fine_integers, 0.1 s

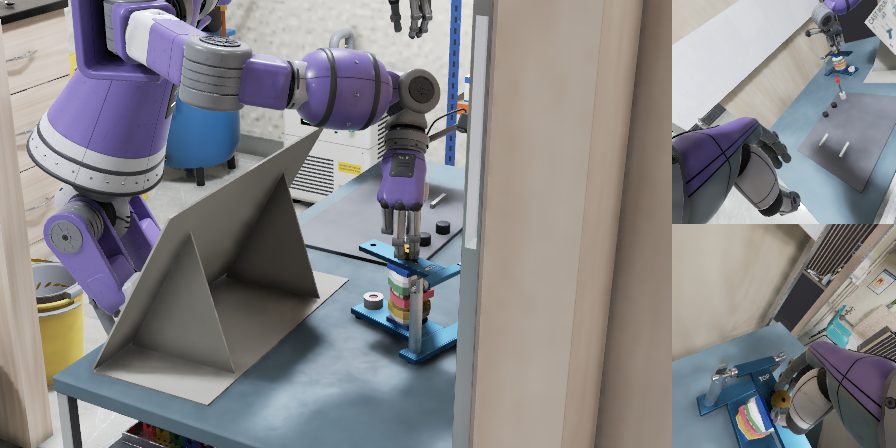R 524 -430 139, 1 1 -100, -4 -100 -1, 18, tips 15 31 123, 24 63 125, 5 64 125, -10 43 56. L 448 266 292, 0 0 -100, -71 71 0, 39, tips 15 -20 124, 24 -73 125, 7 -74 126, -10 -41 66. Base. Camera 647 -1857 798, -15 90 -40, 99 16 0
52421,-43009,13856,-31319,644,-128,1783,1502,3059,12337,2409,6332,12467,526,6351,12463,-1001,4288,5579,44781,26564,29242,-12025,29005,-3,3869,1490,-1975,12409,2385,-7319,12528,656,-7369,12557,-1013,-4077,6567,0,0,0

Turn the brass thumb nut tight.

52372,-43046,13646,-30428,7923,-60,279,1617,4889,11732,2217,5316,12133,536,5327,12036,-998,4266,5600,44793,26540,29203,-12023,29012,-15,3878,1491,-1976,12408,2397,-7386,12513,606,-7420,12583,-1012,-4076,6576,0,9,1
